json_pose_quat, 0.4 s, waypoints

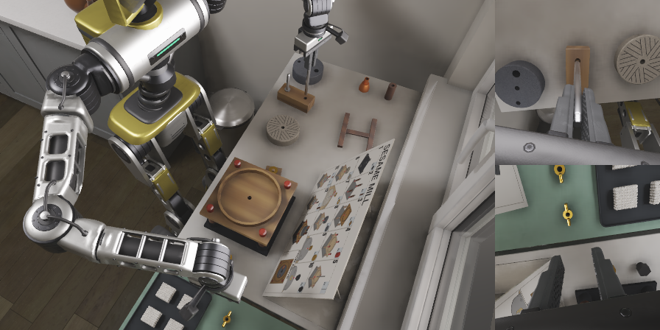R 511 -309 152, 0 0 -100, -96 -27 0, 33. L 288 368 195, 1 0 -100, -14 -99 0, 9. Base. Camera 716 -427 1033, -36 40 -85, 78 62 -3
{"right": {"position": [0.511, -0.309, 0.152], "rotation": [0.001, -0.798, 0.603, -0.001], "gripper": 0.033}, "left": {"position": [0.288, 0.368, 0.195], "rotation": [0.002, -0.998, 0.069, -0.003], "gripper": 0.009}, "base": [0.000, 0.000, 0.000]}

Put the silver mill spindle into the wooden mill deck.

{"left": {"position": [0.297, 0.330, 0.270], "rotation": [0.000, -0.983, 0.185, -0.002], "gripper": 0.000}}
